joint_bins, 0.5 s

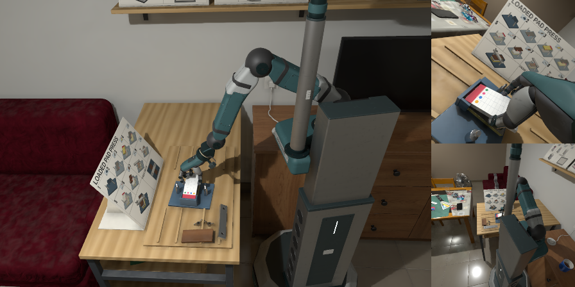R joints -86 51 108 -16 11, 78 568 80, -11 2 -99, 22 98 0, 34, tips 15 12 124, 15 77 125, 6 45 63. Torso joints 756. Base. Camera -939 557 1099, 78 -8 -63, -13 -99 -4

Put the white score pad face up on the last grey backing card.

128 141 121 121 128 49 128 128 128 128 128 128 128 128 128 128 128 128 128
